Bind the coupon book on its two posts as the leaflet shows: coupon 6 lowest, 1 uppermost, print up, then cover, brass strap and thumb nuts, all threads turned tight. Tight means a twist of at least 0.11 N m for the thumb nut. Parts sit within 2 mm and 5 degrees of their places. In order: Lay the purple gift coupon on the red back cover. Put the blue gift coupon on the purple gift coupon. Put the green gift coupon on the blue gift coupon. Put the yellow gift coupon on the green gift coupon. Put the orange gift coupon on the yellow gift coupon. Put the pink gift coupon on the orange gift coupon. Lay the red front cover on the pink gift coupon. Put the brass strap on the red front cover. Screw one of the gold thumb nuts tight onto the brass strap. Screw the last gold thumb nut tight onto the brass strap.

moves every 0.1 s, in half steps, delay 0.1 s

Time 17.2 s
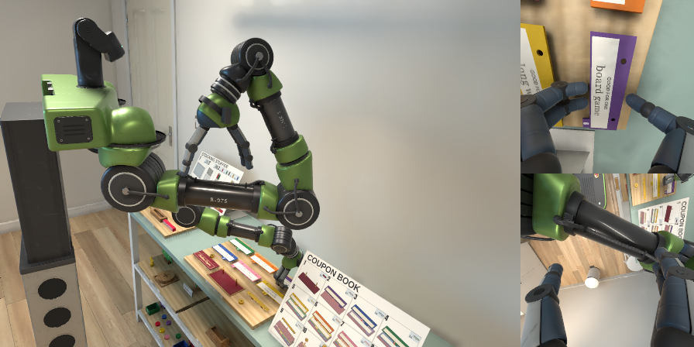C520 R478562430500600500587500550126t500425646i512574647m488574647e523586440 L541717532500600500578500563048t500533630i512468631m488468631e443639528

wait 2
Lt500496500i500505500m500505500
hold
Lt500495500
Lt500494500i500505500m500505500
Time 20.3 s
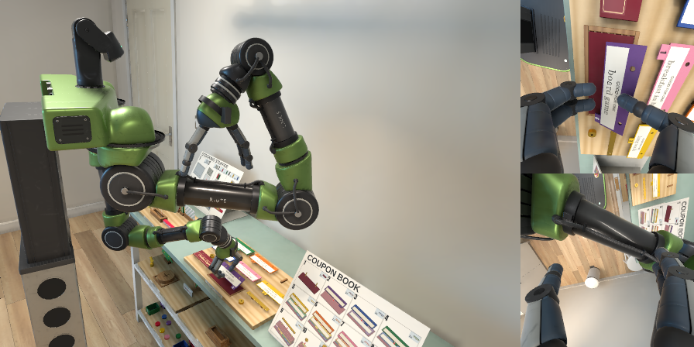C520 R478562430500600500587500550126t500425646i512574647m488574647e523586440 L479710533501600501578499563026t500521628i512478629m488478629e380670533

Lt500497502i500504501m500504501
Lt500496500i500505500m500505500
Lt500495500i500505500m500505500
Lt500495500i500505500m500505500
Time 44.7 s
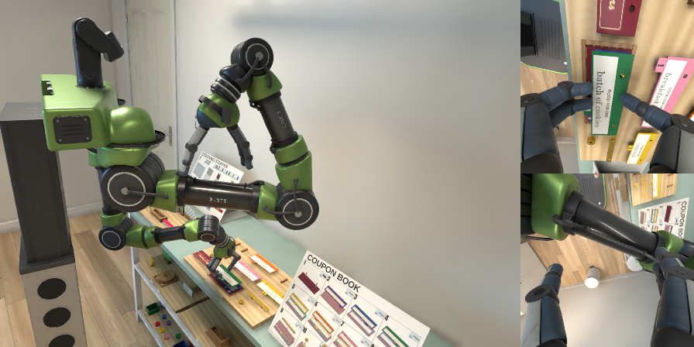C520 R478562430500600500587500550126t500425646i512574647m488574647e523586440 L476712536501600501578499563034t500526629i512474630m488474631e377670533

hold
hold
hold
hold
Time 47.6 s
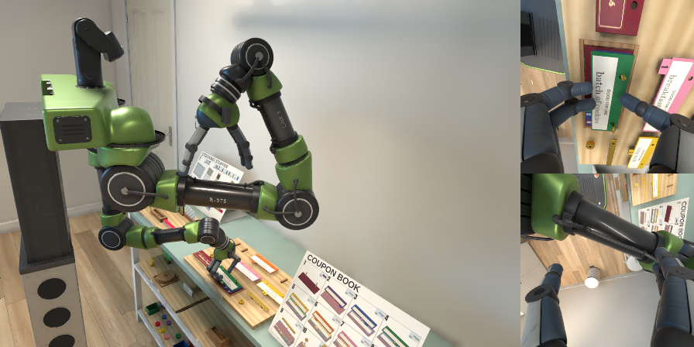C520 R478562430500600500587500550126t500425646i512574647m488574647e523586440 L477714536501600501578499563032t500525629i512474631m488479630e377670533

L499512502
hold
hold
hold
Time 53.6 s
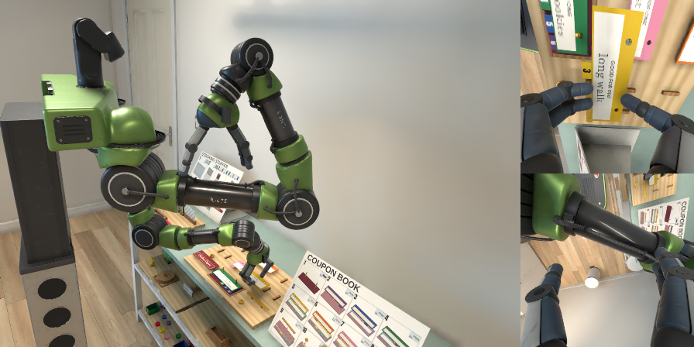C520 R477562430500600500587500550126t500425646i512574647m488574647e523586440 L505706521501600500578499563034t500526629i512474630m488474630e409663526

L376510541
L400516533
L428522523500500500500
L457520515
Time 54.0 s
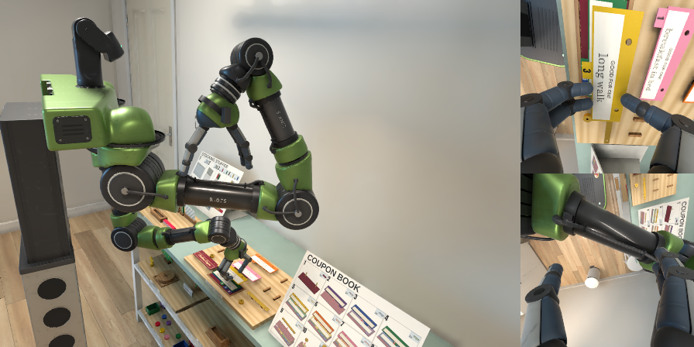C520 R477562430500600500587500550126t500425646i512574647m488574647e523586440 L486707528501600501578498563034t500526629i512474630m488474630e389669531

L478514507
hold
hold
hold
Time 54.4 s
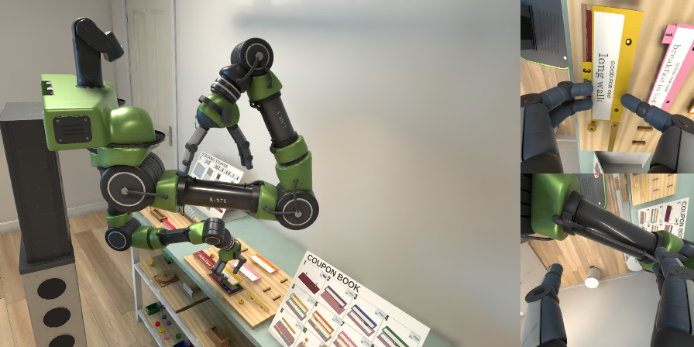C520 R478562430500600500587500550126t500425646i512574647m488574647e523586440 L482710529501600501578498563034t500526629i512474630m488474630e384669532

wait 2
L498500503
L498504503
L499506502
L497510501
L497512501
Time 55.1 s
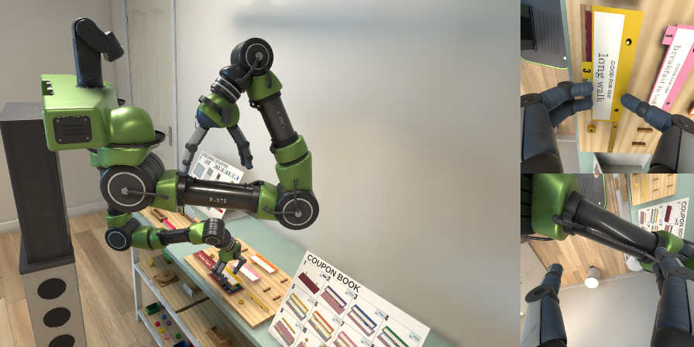C520 R478562430500600500587500550126t500425646i512574647m488574647e523586440 L482710529501600501578499563034t500526629i512474630m488474630e384669532

L497512501
L497512501
hold
hold
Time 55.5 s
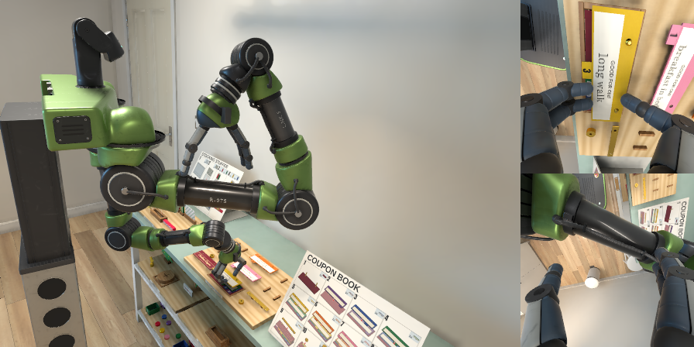C520 R478562430500600500587500550126t500425646i512574647m488574647e523586440 L482713529501600501578499563034t500526629i512474630m488474630e383669532

hold
hold
L498500499
L500500500
L499500502
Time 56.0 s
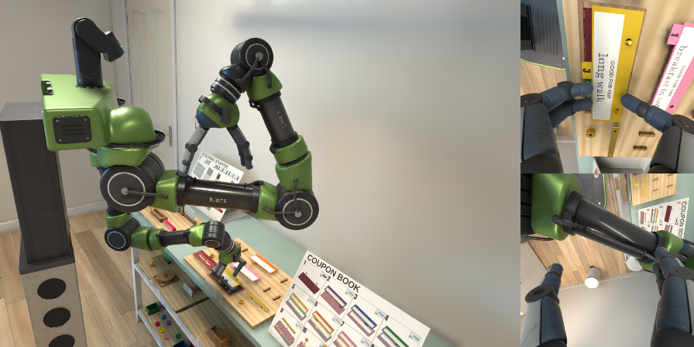C520 R478562430500600500587500550126t500425646i512574647m488574647e523586440 L482713529501600501578498563034t500526628i512474630m488474630e383669532

hold
L494498501
hold
L494500498
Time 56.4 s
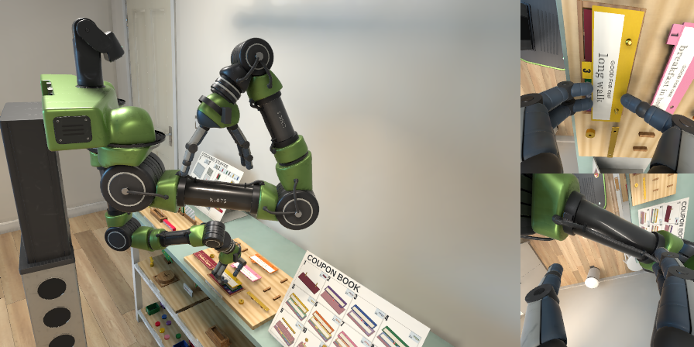C520 R478562430500600500587500550126t500425646i512574647m488574647e523586440 L482713529501600501578499563034t500526628i512474630m488474630e383669532

L497500498
L499498497
L501498498
hold
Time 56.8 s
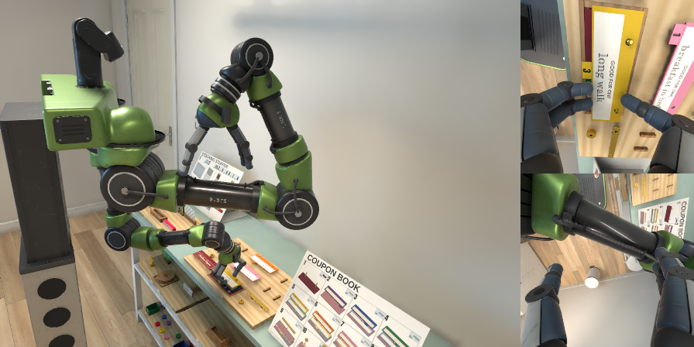C520 R478562430500600500587500550126t500425646i512574647m488574647e523586440 L482713529501600501578498563034t500526628i512474630m488474630e383670532

L501498503
L499500504
L498500503
L494502501
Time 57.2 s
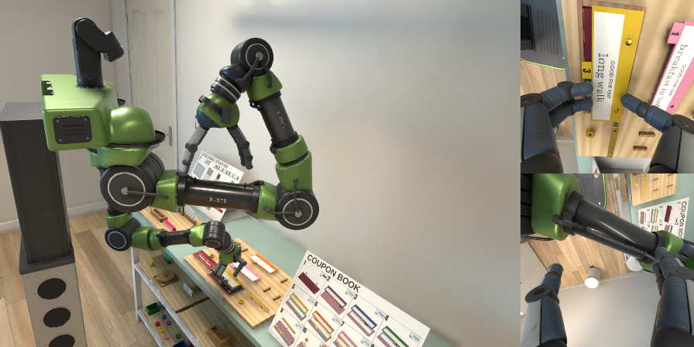C520 R478562430500600500587500550126t500425646i512574647m488574647e523586440 L483713529501600501578499563034t500526628i512474630m488474630e384669532

hold
hold
hold
L497506501
L497512501
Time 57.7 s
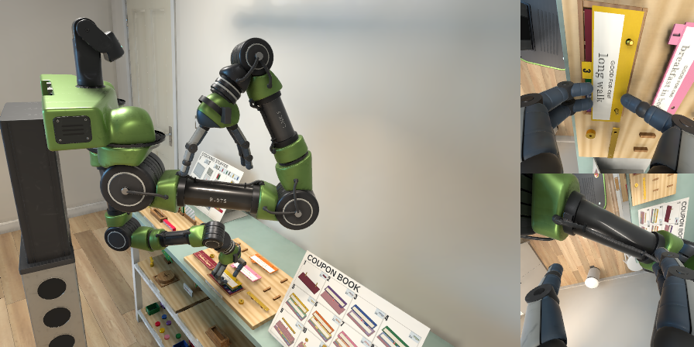C520 R478562430500600500587500550126t500425646i512574647m488574647e523586440 L482713529501600501578498563034t500526628i512474630m488474630e383670532

L497514501
L497512501
hold
hold
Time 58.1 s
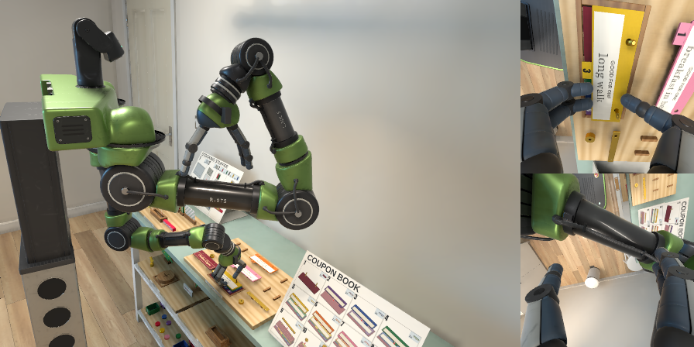C520 R478562430500600500587500550126t500425646i512574647m488574647e523586440 L482715529501600501578499563034t500526628i512474630m488474630e383670532

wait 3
Lt500498500i500501500m500502500
Lt500501500i500501500m500501500
L497494501t500502500i500498500m500498500
L497490501t500503500i500497500m500497500
L499474502t500506500i500494500m500494500
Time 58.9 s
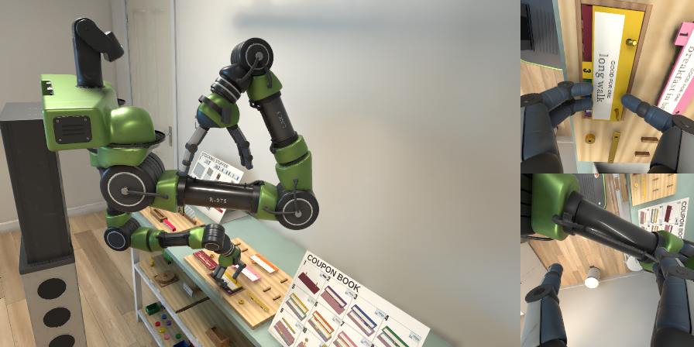C520 R478562430500600500587500550126t500425646i512574647m488574647e523586440 L482716529501600501578499563035t500527629i512474630m488475630e383670532

L506460506m500495500
L526450526t500504501
L550450552
L576464578
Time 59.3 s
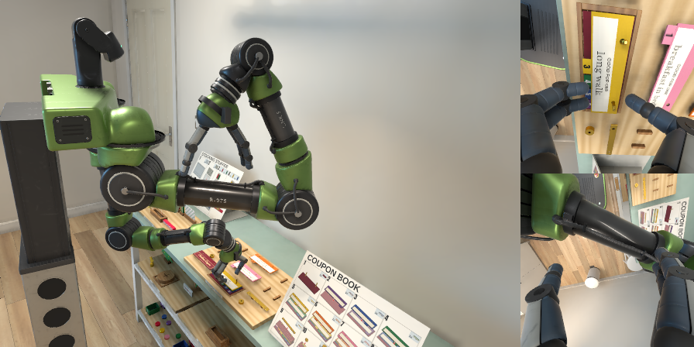C520 R477562430500600500587500550126t500425646i512574647m488574647e523586440 L483710530501600501578498563046t500532629i512469630m488469631e385669532

L591478595499500502500
L600494603
L601504606
L595514600
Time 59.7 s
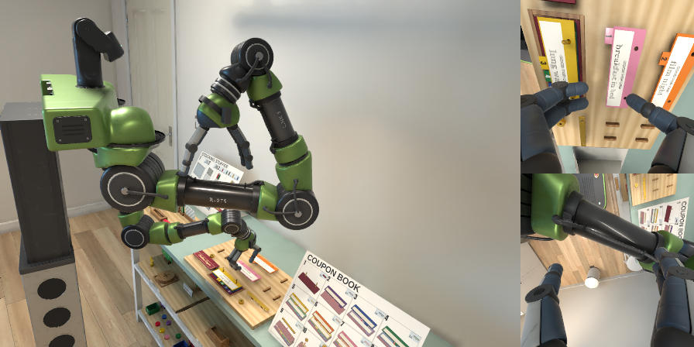C520 R478562430500600500587500550126t500425646i512574647m488574647e523586440 L498706544500600500578500563048t500533630i512468630m488468631e399667533

L584520588501498498500
L563526565
L541528543
L521522523
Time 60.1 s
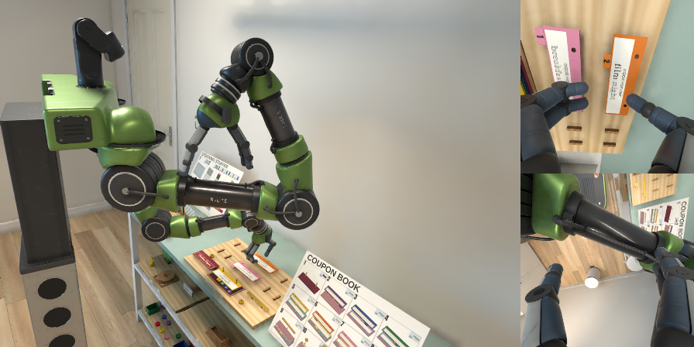C520 R478562430500600500587500550126t500425646i512574647m488574647e523586440 L513709559500600500578500563048t500533630i512468630m488468631e414661538

hold
L499502504500500500500
hold
hold
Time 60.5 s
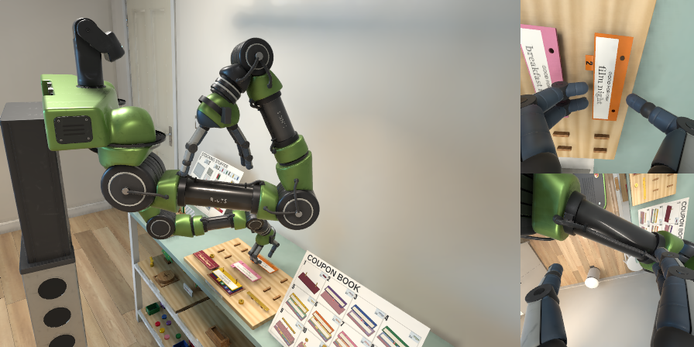C520 R478562430500600500587500550126t500425646i512574647m488574647e523586440 L516712562500600500577500563048t500533630i512468630m488468631e416660539

hold
L498508499
L498518499499502497500
L498522499
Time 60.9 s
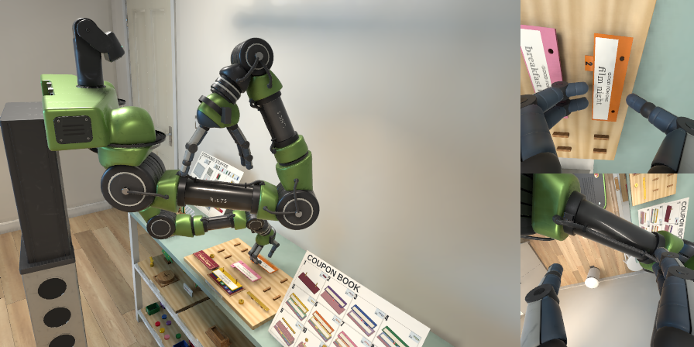C520 R478562430500600500587500550126t500425646i512574647m488574647e523586440 L516712562500600500577500563048t500533630i512468630m488468631e417660539

L497522501
L497516501500500500500
L497510501
hold
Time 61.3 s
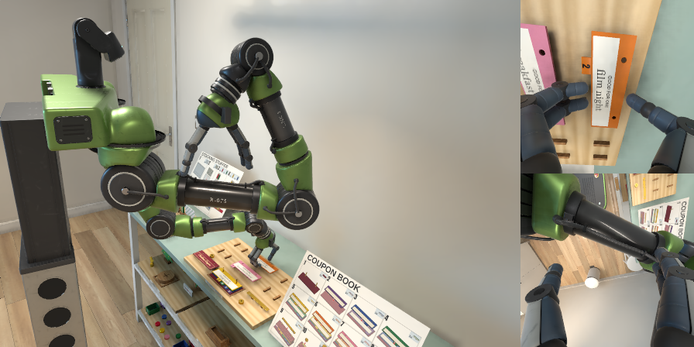C520 R478562430500600500587500550126t500425646i512574647m488574647e523586440 L516716562500600500578500563048t500533630i512468630m488468631e416660539

hold
L497500501
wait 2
Lt500495500i500505500m500505500
hold
Lt500495500m500505500
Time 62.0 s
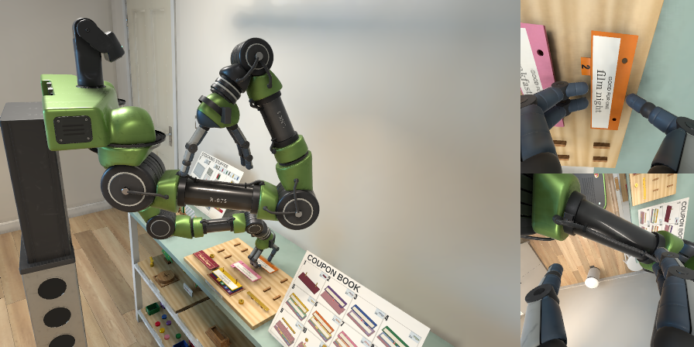C520 R478562430500600500587500550126t500425646i512574647m488574647e523586440 L516717562500600500578500563046t500532630i512469630m488469631e416660539

Lt500495500i500505500m500505500
Lt500499500i500500501m500501500
Lt500498499i500501500m500501500
Lt500497498i500502499m500502499
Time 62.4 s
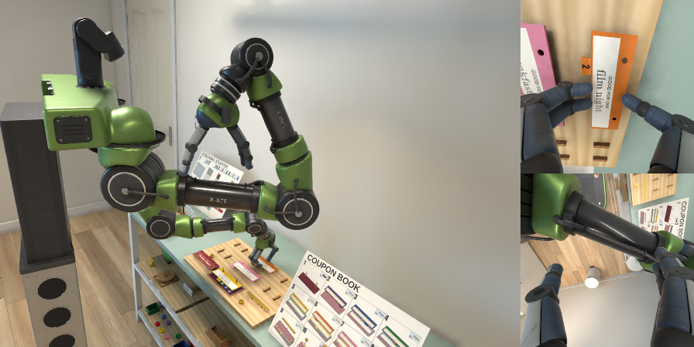C520 R477562430500600500587500550126t500425646i512574647m488574647e523586440 L516717562500600500578500563036t500527630i512474631m488474631e416660539

hold
L499496502t500497499i500503499m500503499
L499490502
L496478499t500497499
L493462496t500496499m500503499
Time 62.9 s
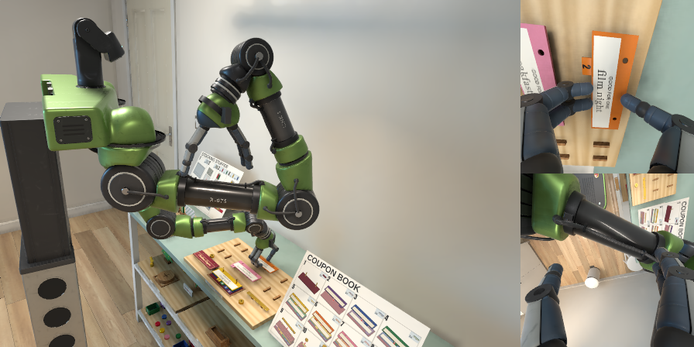C520 R478562430500600500587500550126t500425646i512574647m488574647e523586440 L516716562500600500578500563034t500526629i512474630m488474630e416660539

L476452482
L451446461
L422454440
L401468421
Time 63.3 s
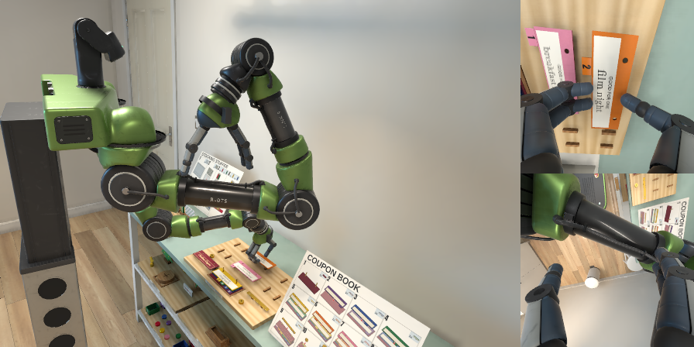C520 R478562430500600500587500550126t500425646i512574647m488574647e523586440 L513710560500600500578500563034t500526629i512474630m488474630e413661538

L389482414500500500500
L384494408
L389502411500500500500
L396510418
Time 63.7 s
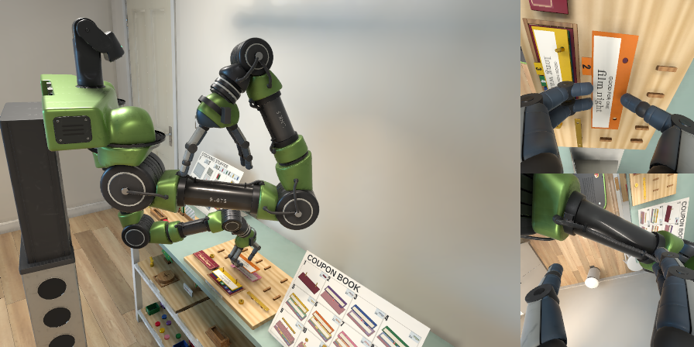C520 R477562430500600500587500550126t500425646i512574647m488574647e523586440 L494705544501600500578499563034t500526629i512474630m488474630e397667534

L417516434502500501500
L440522454
L463520473
L480512487
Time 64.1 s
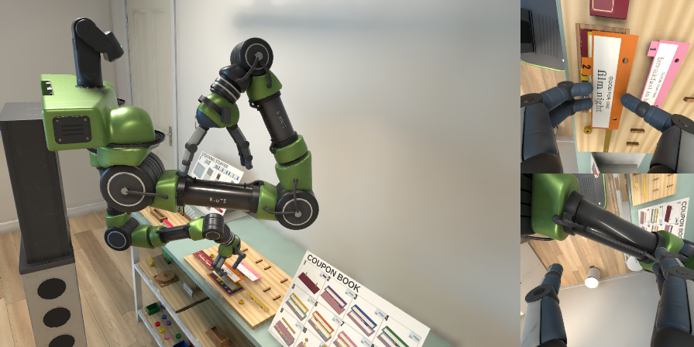C520 R477562430500600500587500550126t500425646i512574647m488574647e523586440 L481708533501600502578498563034t500526629i512474630m488474630e383670533

hold
hold
hold
L498502503
L498504503
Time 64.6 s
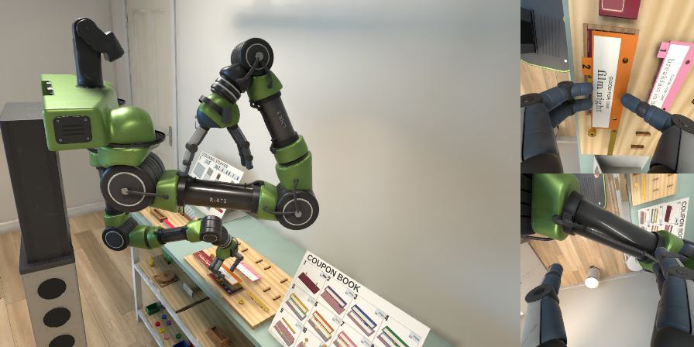C520 R478562430500600500587500550126t500425646i512574647m488574647e523586440 L479709532501600501578498563034t500526629i512474630m488474630e381670533

L498506503
L499508502
L497510501
L497512501
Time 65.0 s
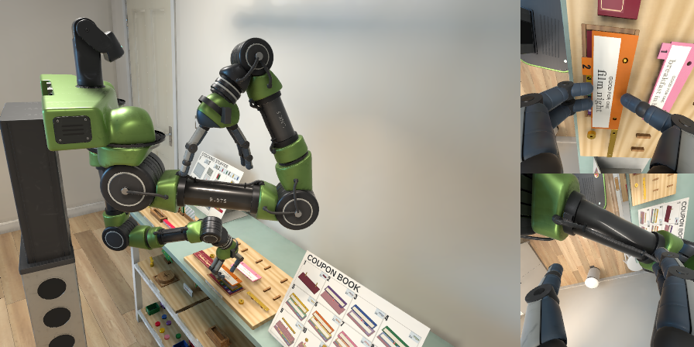C520 R478562430500600500587500550126t500425646i512574647m488574647e523586440 L479710533501600501578499563034t500526629i512474630m488474630e381670533

L497512501
L497512501
hold
hold
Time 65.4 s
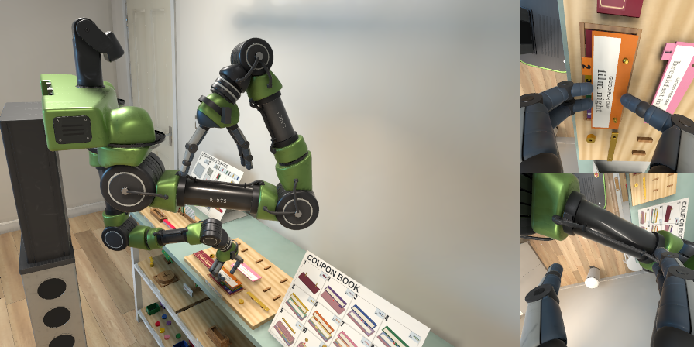C520 R478562430500600500587500550126t500425646i512574647m488574647e523586440 L479713533501600501578499563034t500526629i512474630m488474630e380670533

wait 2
L498504499
L498508499
L497512501
L499510502
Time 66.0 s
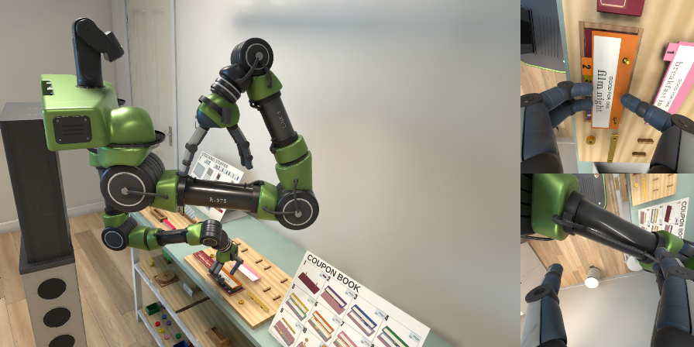C520 R478562430500600500587500550126t500425646i512574647m488574647e523586440 L479714532501600501578499563034t500526629i512474630m488474630e380670533

hold
hold
L497500501
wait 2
Lt500498499i500501500m500501500
L497498501t500499500i500501500m500501500
L497494501t500502500i500498500m500498500
L497490501t500503500i500497500m500497500
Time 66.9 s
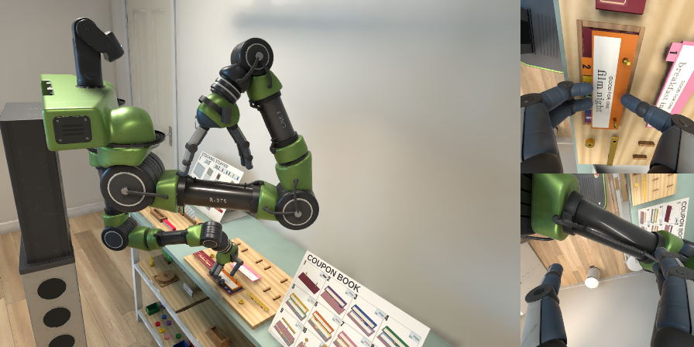C520 R478562430500600500587500550126t500425646i512574647m488574647e523586440 L479715533501600501578498563034t500526629i512474630m488474630e380670533

L501474503t500506500i500494500m500494500
L508458510t500506500
L535450530498500499500
L563454553
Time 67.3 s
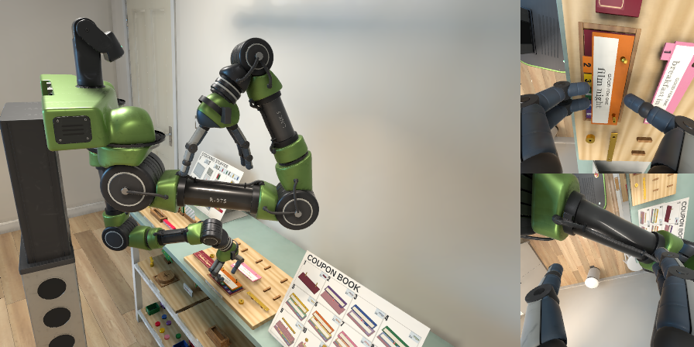C520 R478562430500600500587500550126t500425646i512574647m488574647e523586440 L479713533501600501578499563042t500530629i512470631m488470631e381670533

L585478572499500502500
L589504577499500502500t500500501
L570526562
L545534541
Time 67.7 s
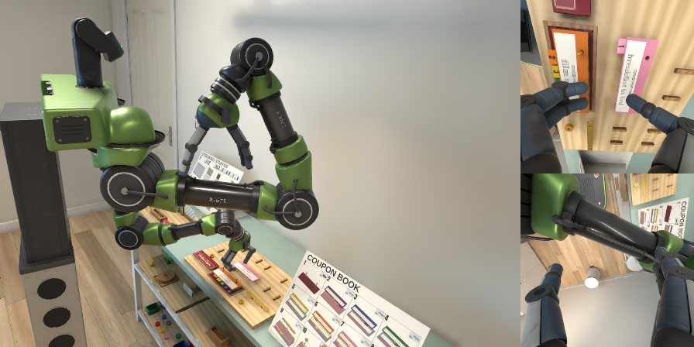C520 R478562430500600500587500550126t500425646i512574647m488574647e523586440 L492707543500600500578500563048t500533629i512468631m488468631e393668533

L520528520
hold
hold
hold
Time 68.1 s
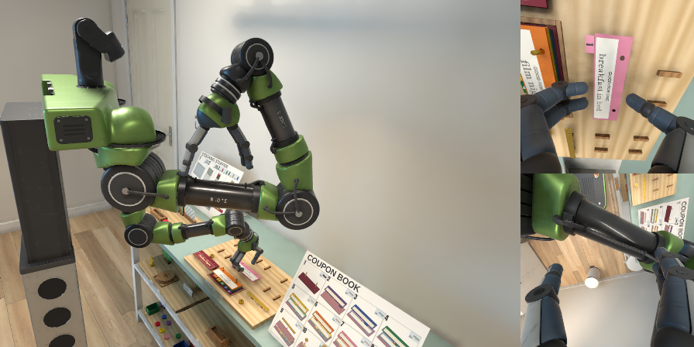C520 R478562430500600500587500550126t500425646i512574647m488574647e523586440 L498712548500600500578500563047t500533630i512468631m488468631e399667534

hold
L497508501
L499516502
L497522501
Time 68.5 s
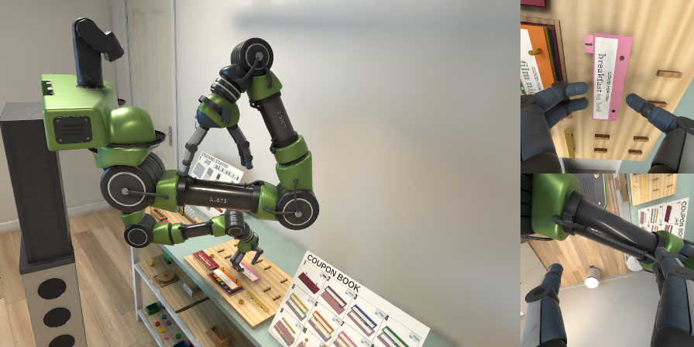C520 R478562430500600500587500550126t500425646i512574647m488574647e523586440 L498712548500600500578500563047t500533630i512468631m488468631e399667534

L497520501
L497516501
L497510501
L499506502
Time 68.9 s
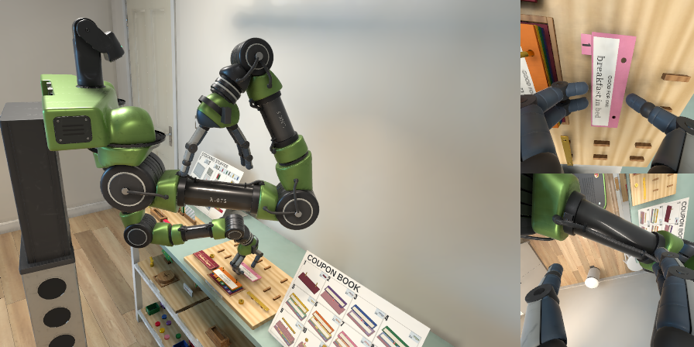C520 R478562430500600500587500550126t500425646i512574647m488574647e523586440 L498716548500600500578500563047t500533630i512468631m488468631e398667534

hold
hold
hold
Lt500496500i500504500m500504500
Li500505500m500505500
